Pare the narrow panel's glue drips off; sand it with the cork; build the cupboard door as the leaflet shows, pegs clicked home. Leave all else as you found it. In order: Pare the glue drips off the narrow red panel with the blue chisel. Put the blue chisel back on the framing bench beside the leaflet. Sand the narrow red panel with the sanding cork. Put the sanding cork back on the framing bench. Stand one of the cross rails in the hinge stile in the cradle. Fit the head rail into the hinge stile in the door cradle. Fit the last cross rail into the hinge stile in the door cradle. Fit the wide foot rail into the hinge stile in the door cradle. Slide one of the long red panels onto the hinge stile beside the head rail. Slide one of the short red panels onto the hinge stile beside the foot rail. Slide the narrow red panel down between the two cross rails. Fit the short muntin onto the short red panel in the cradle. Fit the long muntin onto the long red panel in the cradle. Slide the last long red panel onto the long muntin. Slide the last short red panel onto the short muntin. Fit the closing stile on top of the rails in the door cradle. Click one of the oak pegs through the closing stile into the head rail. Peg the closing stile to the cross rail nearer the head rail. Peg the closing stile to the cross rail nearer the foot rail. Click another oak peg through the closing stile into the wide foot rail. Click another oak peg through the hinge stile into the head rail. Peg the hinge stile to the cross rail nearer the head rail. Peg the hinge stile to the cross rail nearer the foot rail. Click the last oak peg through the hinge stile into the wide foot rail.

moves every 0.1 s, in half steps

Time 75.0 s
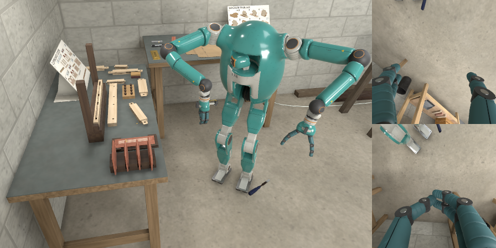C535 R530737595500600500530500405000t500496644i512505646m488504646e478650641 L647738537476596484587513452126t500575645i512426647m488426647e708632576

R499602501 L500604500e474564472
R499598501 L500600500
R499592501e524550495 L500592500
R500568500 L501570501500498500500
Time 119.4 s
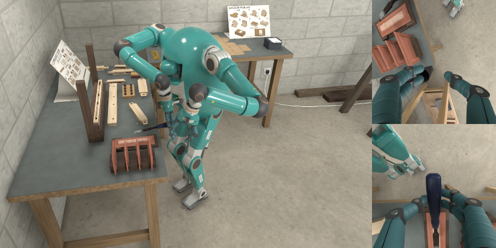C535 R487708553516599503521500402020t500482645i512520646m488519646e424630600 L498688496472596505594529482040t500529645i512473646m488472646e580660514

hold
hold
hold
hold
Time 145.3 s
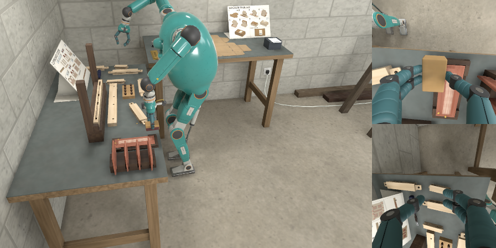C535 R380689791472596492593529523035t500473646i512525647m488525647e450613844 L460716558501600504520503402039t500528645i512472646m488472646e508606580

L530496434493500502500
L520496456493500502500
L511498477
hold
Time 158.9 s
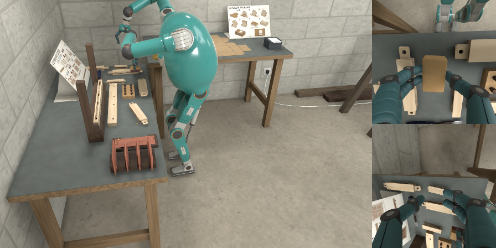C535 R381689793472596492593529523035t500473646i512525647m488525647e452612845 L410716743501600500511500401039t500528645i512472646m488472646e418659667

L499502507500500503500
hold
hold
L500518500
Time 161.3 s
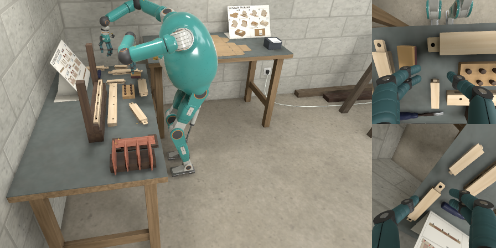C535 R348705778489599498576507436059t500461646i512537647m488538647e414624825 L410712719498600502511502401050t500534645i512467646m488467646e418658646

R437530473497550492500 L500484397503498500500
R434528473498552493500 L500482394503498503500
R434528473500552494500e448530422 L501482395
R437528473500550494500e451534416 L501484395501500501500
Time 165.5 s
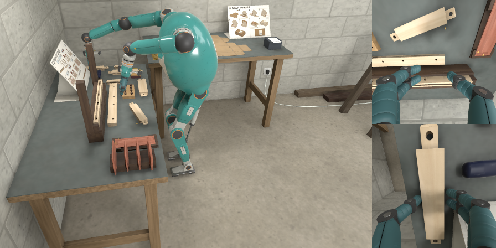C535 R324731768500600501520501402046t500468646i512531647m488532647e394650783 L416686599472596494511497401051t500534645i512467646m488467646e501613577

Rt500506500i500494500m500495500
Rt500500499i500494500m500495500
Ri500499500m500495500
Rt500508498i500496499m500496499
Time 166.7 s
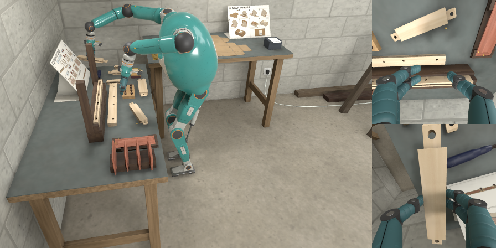C535 R326709765485599497491496401034t500475645i512526646m488526646e397632801 L416686600472596494511497401051t500534645i512467646m488467646e501613577

R518432481486546523500
R517436480483546520500
R515436476483546520500
R514438474481544520500
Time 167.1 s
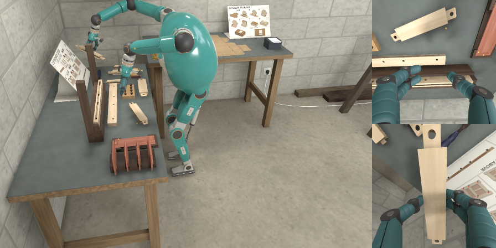C535 R330694761468594494459480411034t500475645i512526646m488526646e404622811 L416686600472596494511497401051t500534645i512467646m488467646e501613577

R514438471478544520500e523464522
R514440469478544520500
R512440464476542519500
R514446463473540519500
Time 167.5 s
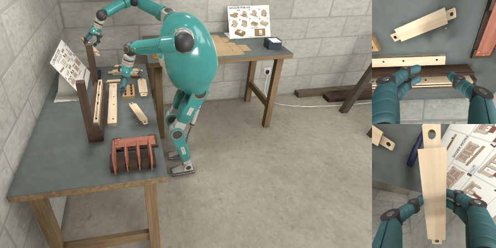C535 R333680753452587490438459433034t500475645i512526646m488526646e408616815 L416686599472596494511497401051t500534645i512467646m488467646e501613577

R512444462472540520500
R512446456468540519500
R511448455468538519500
R511448452466536518500
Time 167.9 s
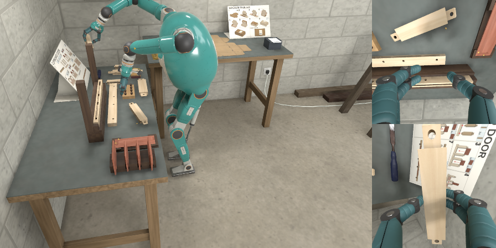C535 R335668744437577487430437465034t500475645i512526646m488526646e410613816 L416686600472596494511497401051t500534645i512467646m488467646e501613577

R510450449465536516500e493488485
R510452446464534518500
R510456443462532519500
R509456439461530518500
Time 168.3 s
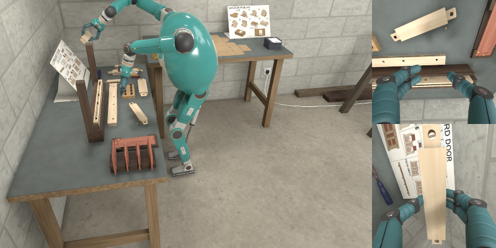C535 R337657732425564484435424503034t500475645i512526646m488526646e407612812 L416686600472596494511497401051t500534645i512467646m488467646e501613577

R509458436459530516500
R507460435458528518500
R509462433458524518500e475506454
R510464429456522516500e474506447
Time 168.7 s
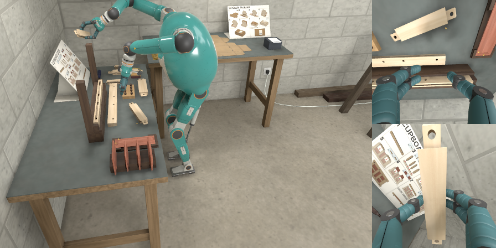C535 R339648717415550482448425540034t500475645i512526646m488526646e401614803 L416686600472596494511497401051t500534645i512467646m488467646e501613577

R509464425454522516500e472514440
R507468424454520516500e471522433
R507464421454518516500e475520428
R507472418452516515500e475528423
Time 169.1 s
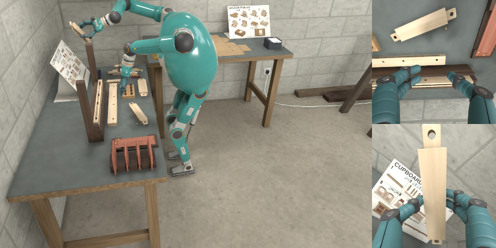C535 R340641700408534481464440571034t500475645i512526646m488526646e395617788 L416686600472596494511497401051t500534645i512467646m488467646e501613577

R507468415451514516500e480528420
R507476412452510515500e483546414
R507472409451508516500e489570411
R507480407452506515500e494592405
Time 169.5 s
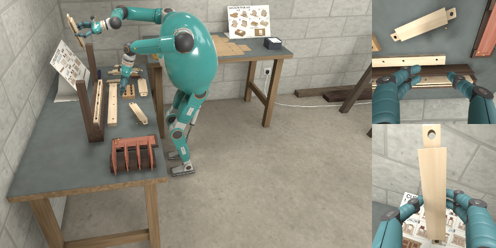C535 R342634680403516480475468592034t500475645i512526646m488526646e392628770 L416686600472596494511497401051t500534645i512467646m488467646e501613577

R507480407452504515500e507596401
R507484418459504513500e517584411
R506484431465502513500e521566423
R505492449475500509500e522552443
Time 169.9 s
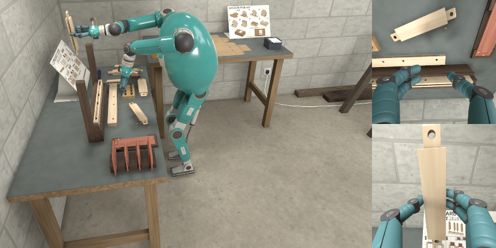C535 R342631663402503480480495598034t500475645i512526646m488526646e394646749 L416686599472596494511497401051t500534645i512467646m488467646e501613577

R502494466485500507500e518538462
R501496484492500506500e510520481
hold
R500498500
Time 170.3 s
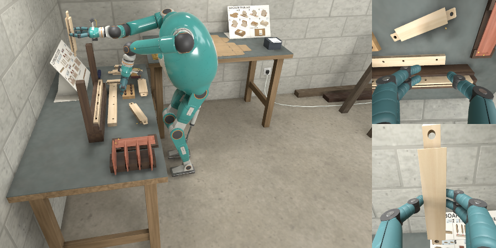C535 R343630661402499480480500598034t500475645i512526646m488526646e397651744 L416686600472596494511497401051t500534645i512467646m488467646e501613577

hold
hold
B499503500
B497507500
B494511500
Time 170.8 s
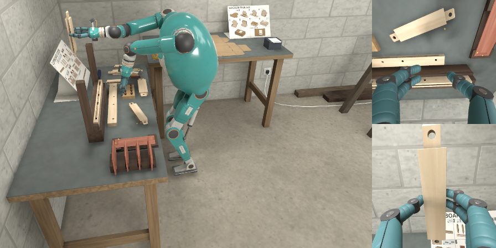C535 R343630659402499480480500598034t500475645i512526646m488526646e398651743 L417686598472596494511497401051t500534645i512467646m488467646e502613575

B491515500
B489520500
B487524500
B485527500
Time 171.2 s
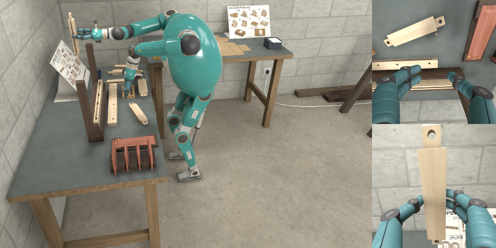C535 R350630651402499480480500598034t500475645i512526646m488526646e404651736 L424686590472596494511497401051t500534645i512467646m488467646e508613568

B483530500
B482532500
B481533500
B480535500
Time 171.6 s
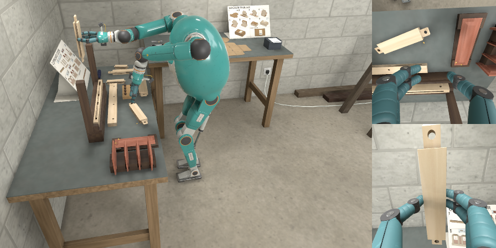C535 R361630638402499480480500598034t500475645i512526646m488526646e414651724 L435686577472596494511497401051t500534645i512467646m488467646e518613556

B480537499
B480537499
B480536500
B480536500
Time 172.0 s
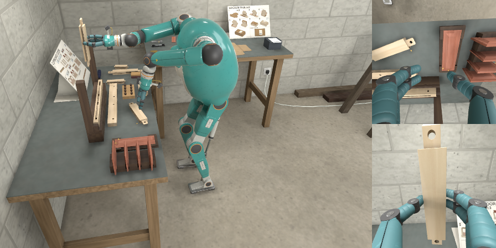C535 R373630624402499480480500598034t500475645i512526646m488526646e426651709 L447686563472596494511497401051t500534645i512467646m488467646e530613542

B481534500
B482532500
B483530500
Rt500527489m500477492 B485527500
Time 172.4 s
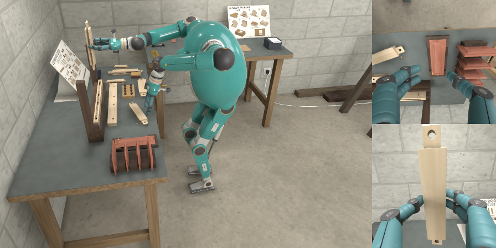C535 R384630612402499481481500598034t500475645i512526646m488526646e437651697 L457686551472596494511497401051t500534645i512467646m488467646e541613529

B487523500
B489520500
B491516500
B493512500
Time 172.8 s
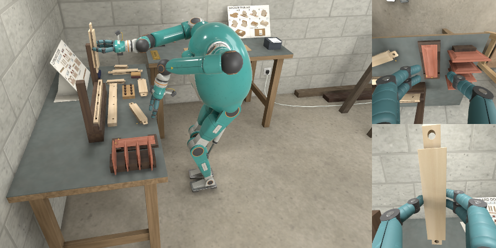C535 R390630604402499480480500598034t500475645i512526646m488526646e444651689 L464686543472596495511498401051t500534645i512467646m488467646e548613521

B496507500
hold
hold
hold
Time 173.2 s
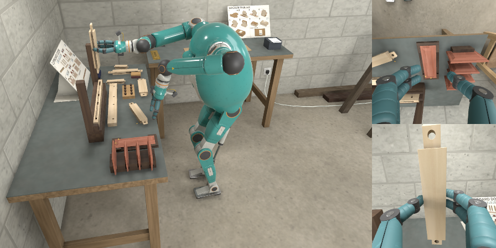C535 R390630604402499481481500598034t500475645i512526646m488526646e445651687 L464686543472596494511497401051t500534645i512467646m488467646e549613520

hold
hold
hold
hold
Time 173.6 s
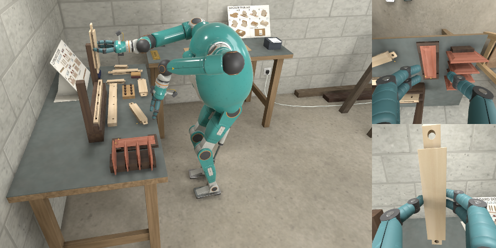C535 R391630604402499480480500598034t500475645i512526646m488526646e445651687 L464686543472596494511497401051t500534645i512467646m488467646e549613520

R500516500e506522497
R501536499e513546496
R500560497e520568497
R501576496500498500500e530582498
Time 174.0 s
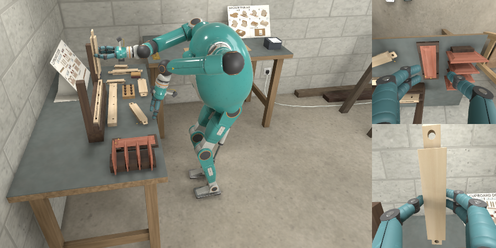C535 R391640603402499480480500598034t500475645i512526646m488526646e448660687 L464686543472596494511497401051t500534645i512467646m488467646e549613519

R501588496e540594497
R501592496e551596494
R501594496e558592495
R499588496500498503500e561580492
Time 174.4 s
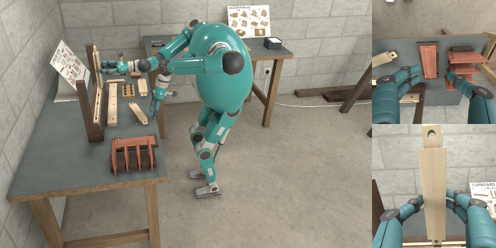C535 R390660603402499480480500598034t500475645i512526646m488526646e458680685 L464686543472596494511497401051t500534645i512467646m488467646e549613520

R484578493e548554491
R467556491e528524485
R462532491e515508481
R467514493e505496486
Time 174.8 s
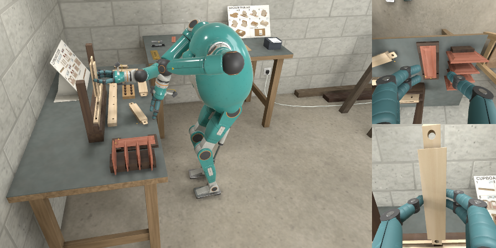C535 R384671601402499480480500598034t500475645i512526646m488526646e466688682 L464686543472596494511497401051t500534645i512467646m488467646e549613519

R482500496
hold
R499502501
hold
hold
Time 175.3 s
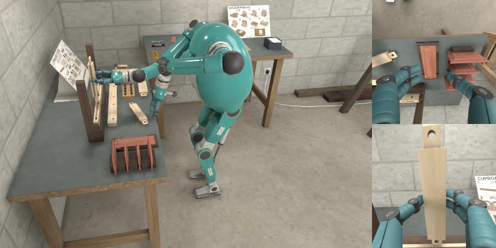C535 R382671601402499480480500598034t500475645i512526646m488526646e466687681 L464686543472596494511497401051t500534645i512467646m488467646e549613519

hold
R502500507499500499500
R503502511497500497500
R502508510
R501516504499500499500e513514498
